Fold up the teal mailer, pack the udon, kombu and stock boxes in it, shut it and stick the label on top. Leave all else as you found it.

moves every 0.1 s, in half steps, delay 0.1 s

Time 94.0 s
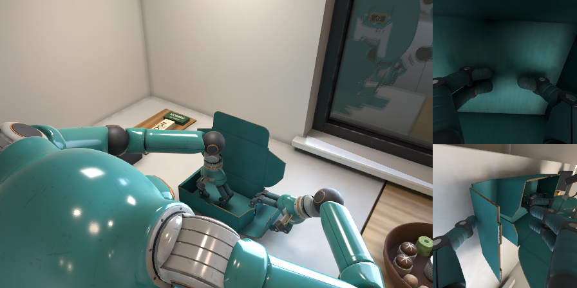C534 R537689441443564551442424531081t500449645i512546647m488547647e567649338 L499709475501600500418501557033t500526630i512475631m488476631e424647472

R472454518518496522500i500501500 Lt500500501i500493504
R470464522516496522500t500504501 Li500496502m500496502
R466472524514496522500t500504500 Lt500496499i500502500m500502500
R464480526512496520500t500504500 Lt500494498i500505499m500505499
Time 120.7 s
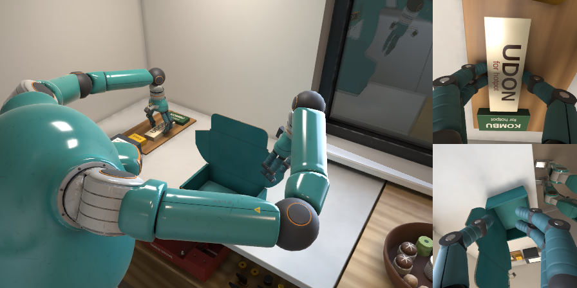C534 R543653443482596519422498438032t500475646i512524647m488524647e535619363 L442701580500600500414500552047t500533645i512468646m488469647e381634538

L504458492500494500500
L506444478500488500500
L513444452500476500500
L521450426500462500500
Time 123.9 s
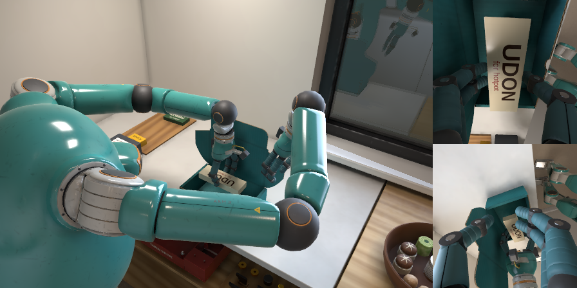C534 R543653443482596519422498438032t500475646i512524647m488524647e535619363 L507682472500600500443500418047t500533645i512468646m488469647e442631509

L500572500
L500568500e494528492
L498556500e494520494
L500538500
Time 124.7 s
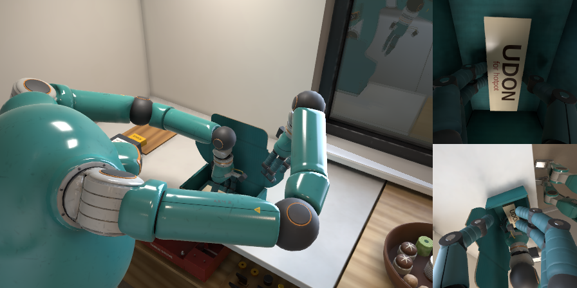C534 R543653443482596519422498438032t500475646i512524647m488524647e535619363 L507703472500600500443500418047t500533645i512468646m488469647e440641506

Lt500502500i500498500m500498500
Lt500503500i500497500m500497500
Lt500504500i500496500m500496500
Lt500505500i500495500m500495500
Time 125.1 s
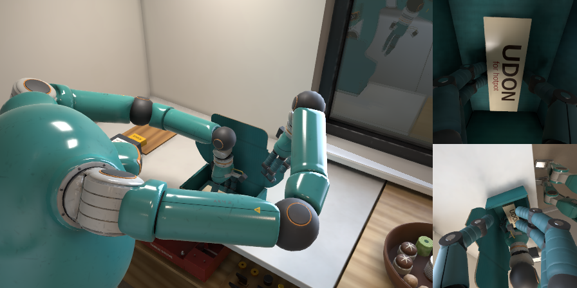C534 R543653443482596519422498438032t500475646i512524647m488524647e535619363 L507703472500600500443500418053t500536646i512466647m488466647e440641506

hold
Lm500497500
hold
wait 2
L500482500
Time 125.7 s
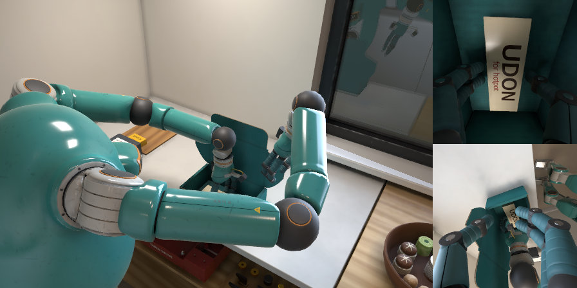C534 R543653443482596519422498438032t500475646i512524647m488524647e535619363 L507703472500600500443500418061t500540646i512462647m488461647e440641506

L500462500
L496436502
L488420508t500504500i500495500m500496500
L466424520500504500500t500512500i500487500m500487500
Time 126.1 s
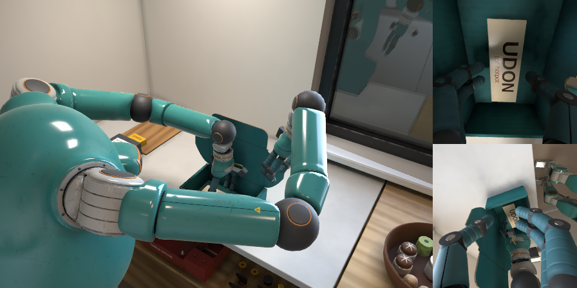C534 R543653443482596519422498438032t500475646i512524647m488524647e535619363 L506695473500600500443500418062t500540646i512462647m488461647e440638507

L440440533502508502500t500520500i500480500m500480500
L415460549502510502500t500524500i500477500m500477500e437484571
L397476559502512502500t500524499i500480500m500480500e415488577
L387484565502512502500t500515499
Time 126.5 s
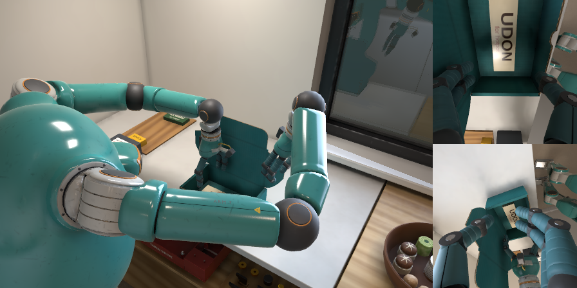C534 R543653443482596519422498438032t500475646i512524647m488524647e535620363 L494682479500600501439501421101t500560646i512442647m488442647e432633519

L387486567502514502500t500505500i500491499m500491499
L395490571504516502500t500503500
L411490579504522502500t500502500i500497500
L435496597506530504500t500501500
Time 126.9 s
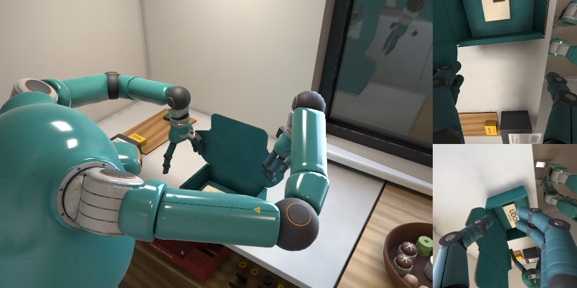C534 R543653443482596519422498438032t500475646i512524647m488524647e535619363 L473679492501600503432503427126t500574646i512428647m488428647e409630534

L459500612508536506500
L477504622510542504500
L486506628510546504500
L488506630512546504500
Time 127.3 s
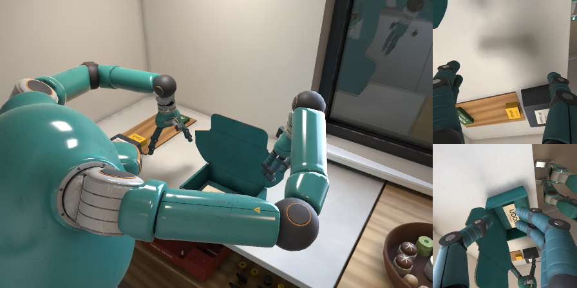C534 R543653443482596519422498438032t500475646i512524647m488524647e535619363 L460678517500600510415505448126t500575645i512426647m488426646e391624540

L490508630512548502500
L490510630512550502500
L490512630512550504500
L492514630512550504500
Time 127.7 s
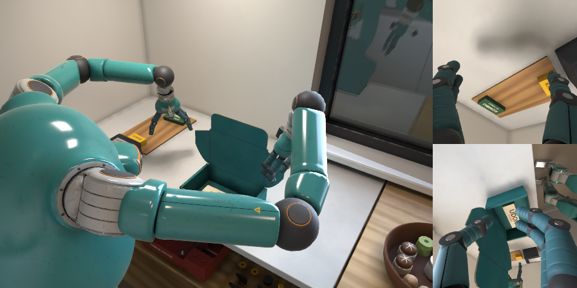C534 R543653443482596519422498438032t500475646i512524647m488524647e535619363 L458680546504598517402507482126t500575646i512426647m488426646e381620541

L494516628512550502500e490492502
L494516628512552502500e498496500
L494516628512552502500e508504500
L495516622512550502500e518510498
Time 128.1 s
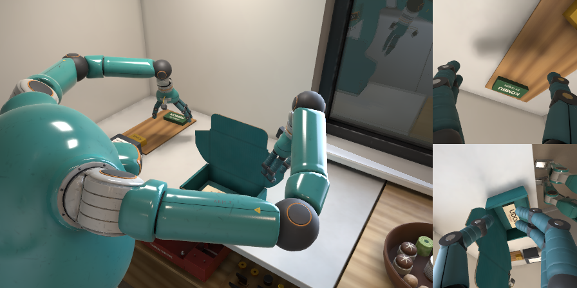C534 R543653443482596519422498438032t500475646i512524647m488524647e535620363 L456683575509597523402505519126t500575646i512426647m488426646e379619541

L495518612510546502500e528514498
L499510584508534500500
L499508554506522500500
L502502526504512500500
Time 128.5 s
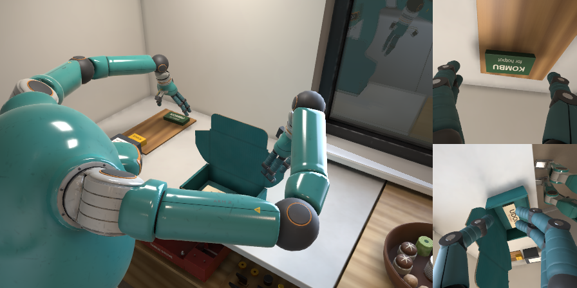C534 R543653443482596519422498438032t500475646i512524647m488524647e535620363 L455686599516595526413501549126t500575646i512426647m488426646e385621541

L502500508
hold
hold
L502512504498498502500t500496500i500504500m500504500
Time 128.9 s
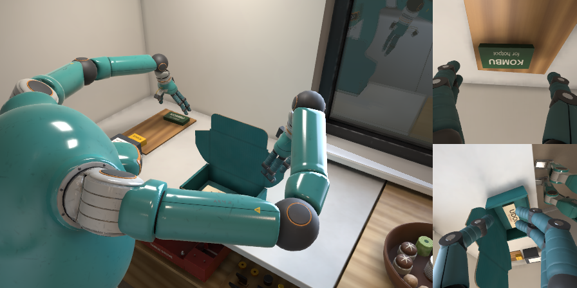C534 R543653443482596519422498438032t500475646i512524647m488524647e535619363 L455687602518595527416500554126t500575646i512426647m488426646e387622541

L504526506496498502500t500497501i500503501m500503501
L508542508494496504500t500498500i500502500m500503500
L508552510494496504500t500498501i500501501m500502501
L506552508t500494501i500504501m500505501
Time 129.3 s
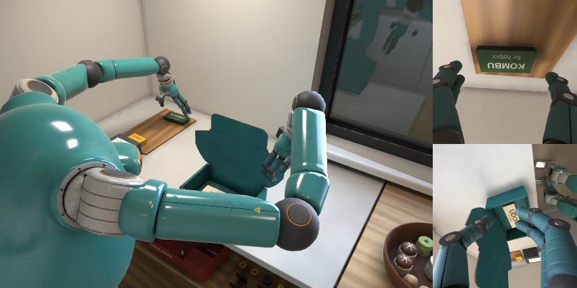C534 R543653443482596519422498438032t500475646i512524647m488524647e535619363 L456692603515596525415500552126t500572646i512429647m488429647e392625540

L502544506t500499500i500500499m500501500
L502530504t500497501i500502501m500503501
L502516502t500502499i500498499m500499499
Lt500502499i500499499m500498499
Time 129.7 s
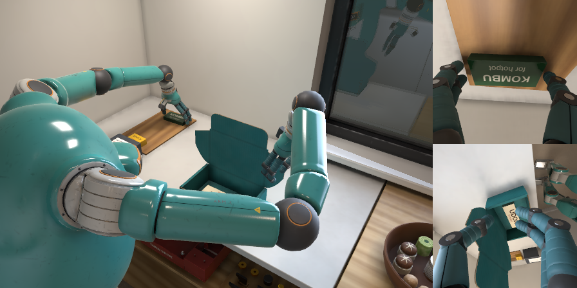C534 R543653443482596519422498438032t500475646i512524647m488524647e535620363 L457701605514596524414500551120t500569647i512431647m488432648e399630537

hold
Lt500497499i500502499m500503499
Lt500495500i500504500m500505500
Li500505500m500505500
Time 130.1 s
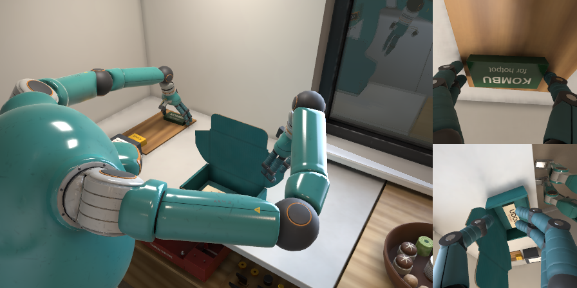C534 R543653443482596519422498438032t500475646i512524647m488524647e535619363 L457702605514596524414500552121t500570646i512431647m488432647e400630537

Lt500497500i500505500m500505500
Li500505500m500505500
Lt500498500i500504500m500505500
Lt500497500i500504500m500505500
Lt500502500i500505500m500499500
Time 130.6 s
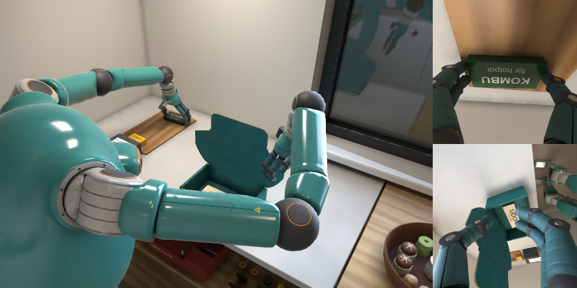C534 R543653443482596519422498438032t500475646i512524647m488524647e535619363 L457702605514596524414500551109t500565646i512438647m488439647e400630537

Lm500499500
Lt500496501i500501501m500503501
Lt500490502i500502501m500507501
Lt500487502i500505501m500509501
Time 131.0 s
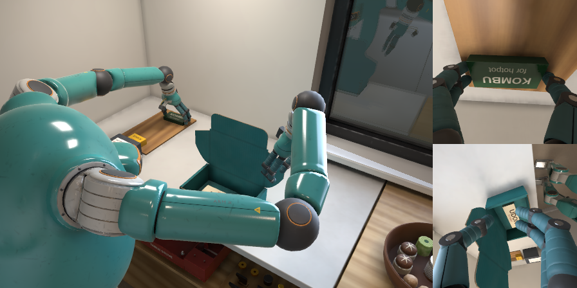C534 R543653443482596519422498438032t500475646i512524647m488524647e535619363 L457702605514596524414500551107t500565646i512441647m488441647e400630537

Lt500490501i500507501
Lt500490501m500509501
Li500507501
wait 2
L500492500
L500480498
L500460490
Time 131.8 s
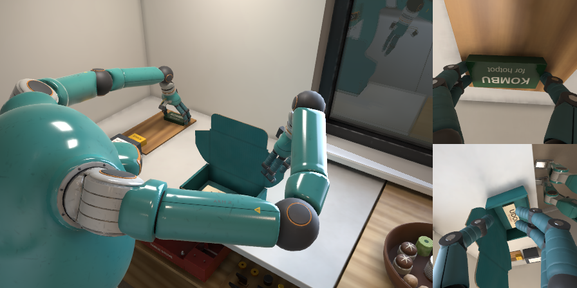C534 R543653443482596519422498438032t500475646i512524647m488524647e535620363 L457701605514596524414500551104t500563646i512441647m488441647e399630537

L500446476
L501446450
L501456420e432466515
L501466396500502500500
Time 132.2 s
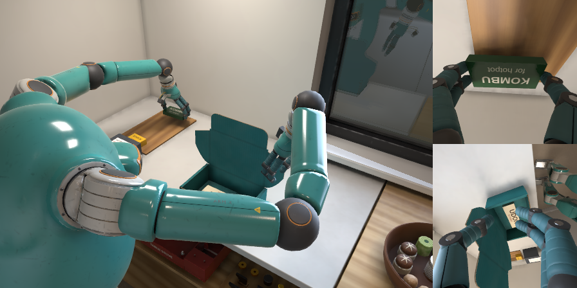C534 R543653443482596519422498438032t500475646i512524647m488524647e535619363 L457691599514596524414500552104t500563646i512441647m488441647e390625540

L503472380
L504476372498502500500
L504476370498502500500
L504476370
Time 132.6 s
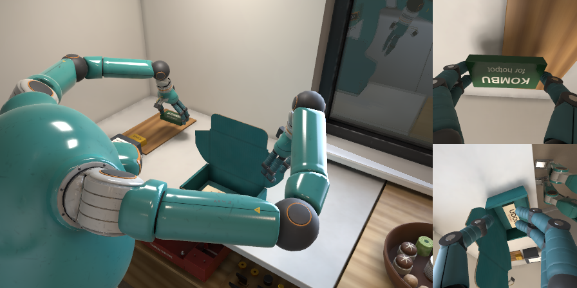C534 R543653443482596519422498438032t500475646i512524647m488524647e535620363 L458685574515596524415500553104t500563646i512441647m488441647e378619541

L504478370498502500500
L506480370e510494500
L510484370500502500500e522500502
L512490368e538510500
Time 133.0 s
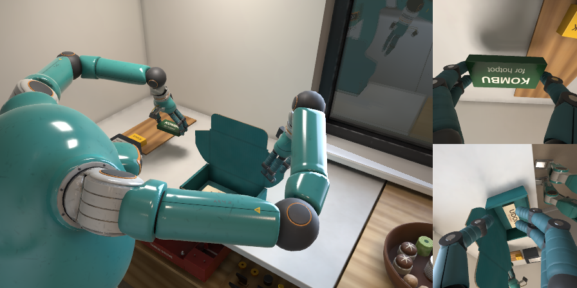C534 R543653443482596519422498438032t500475646i512524647m488524647e535619363 L458680546515596524416500554104t500563646i512441647m488441647e376617541

L510496368498502500500e552520497
L512492370
L514496370498502500500
L527496380
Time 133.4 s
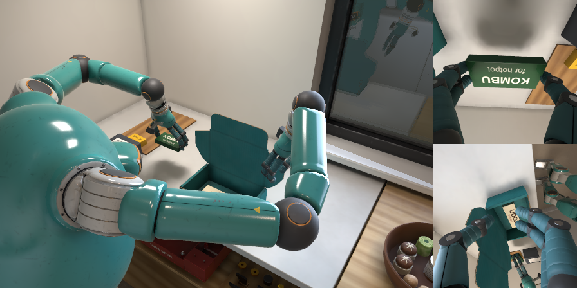C534 R543653443482596519422498438032t500475646i512524647m488524647e535619363 L460678517515596523416500555104t500563646i512441647m488441647e387621541

L543498393500502500500
L567500409
L587504425
L601506433
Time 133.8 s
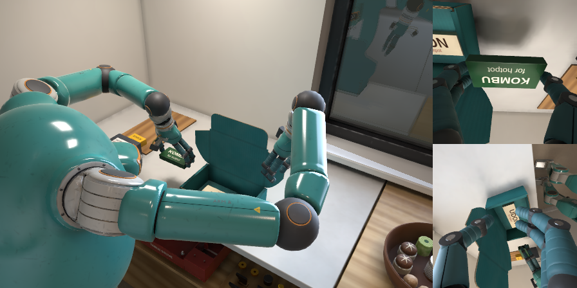C534 R543653443482596519422498438032t500475646i512524647m488524647e535619363 L469678494516596523417500556104t500563646i512441647m488441647e409627534

L603506437498502500500
L605504437
L605504439
L601506441
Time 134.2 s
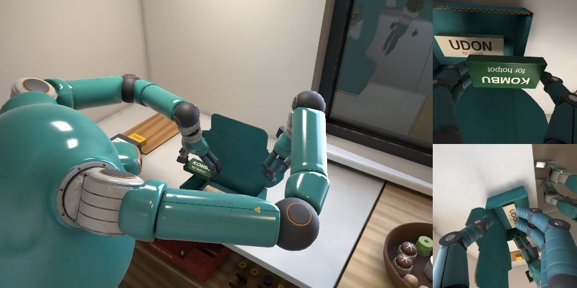C534 R543653443482596519422498438032t500475646i512524647m488524647e535619363 L489679482515596523417500556104t500563646i512441647m488441647e432629520

L593506445
L572504457
L548502473
L524500488
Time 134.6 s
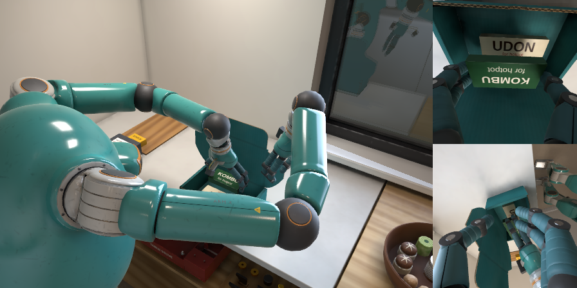C534 R543653443482596519422498438032t500475646i512524647m488524647e535619363 L510680469515596522417500556104t500563646i512441647m488441647e446628504

hold
hold
L500500502
hold
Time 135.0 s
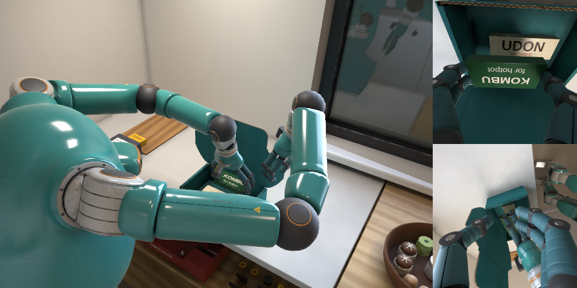C534 R543653443482596519422498438032t500475646i512524647m488524647e535619363 L514680466516596522417500556104t500563646i512441647m488441647e448627501

L500508502502500500500e502496502
L498518502
L498536502
L500550502
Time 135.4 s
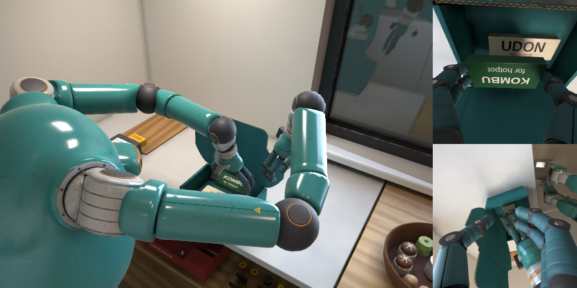C534 R543653443482596519422498438032t500475646i512524647m488524647e535620363 L514682467516596523417500556104t500563646i512441647m488441647e448628501

L498558502
L498554502
L500542500
L500530498
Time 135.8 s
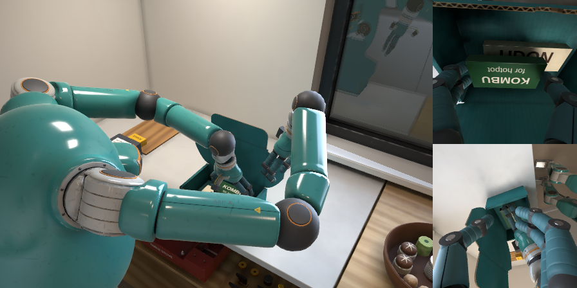C534 R543653443482596519422498438032t500475646i512524647m488524647e535620363 L514694467515596523417500556104t500563646i512441647m488441647e447634500

L500518498
L500512500t500493501i500505501m500507501
Lt500497500i500502500m500503500
Lt500501500i500499500m500499500
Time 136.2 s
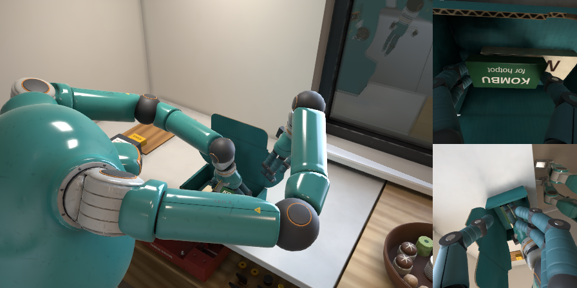C534 R543653443482596519422498438032t500475646i512524647m488524647e535619363 L514698467516596523417500556105t500563646i512441647m488441647e447636499

Lt500502500i500498500m500498500
Lt500503500i500497500m500497500
Lt500503500i500496500m500496500
Lt500504500i500494500m500494500
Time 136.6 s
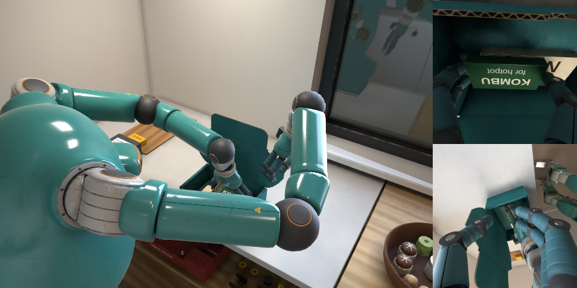C534 R543653443482596519422498438032t500475646i512524647m488524647e535620363 L514699467516596523417500556109t500565645i512439647m488439647e447636499

Lm500495500
Lt500501500
Lm500499500
Lm500499500
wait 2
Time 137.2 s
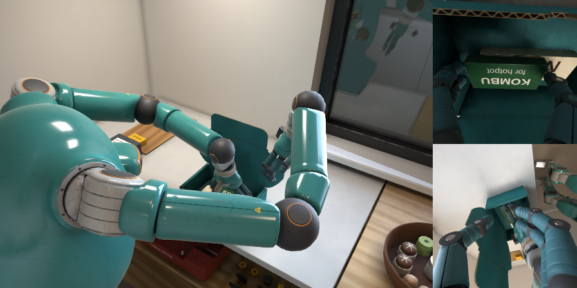C534 R543653443482596519422498438032t500475646i512524647m488524647e535620363 L514699467516596523417500556120t500569645i512432647m488432647e447636499

L500482500
L498462502
L486444508
L466436518t500495500i500504500m500505500
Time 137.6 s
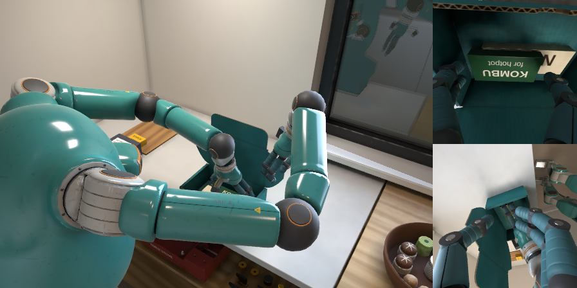C534 R543653443482596519422498438032t500475646i512524647m488524647e535620363 L514693468516596523417500556120t500569645i512432647m488432646e447634500

L438446537498500502500t500487500i500511500m500512500
L413462553i500511500m500512500e439484581
L395478565498500502500t500492500i500510500m500505500e421490589
L387484567t500495500i500504500m500505500
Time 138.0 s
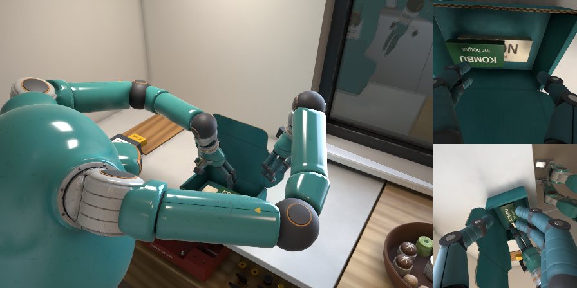C534 R543653443482596519422498438032t500475646i512524647m488524647e535620363 L501683475516596522417500556100t500559645i512442647m488442647e439630513

L383490569498500504500t500503501i500499500m500502500
L383488571t500502501i500503500m500506500
L391490577496502504500t500498500i500502500m500502500
L401492583t500497500m500502501
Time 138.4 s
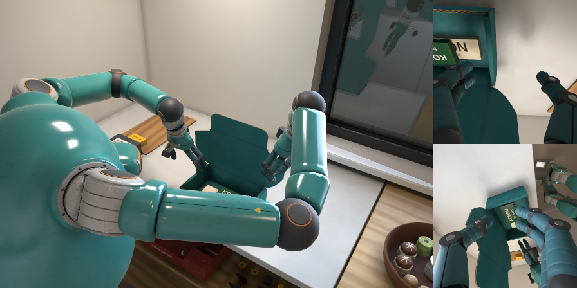C534 R543653443482596519422498438032t500475646i512524647m488524647e535620363 L477680489515597521418500557095t500558646i512445647m488446647e417628531

L421496599496500504500t500493500i500504500m500505500
L441502615494500506500t500500499i500501500m500501500
L457506627492502508500t500497500i500503500m500502500
L464508630492502508500t500501500i500498500m500497500
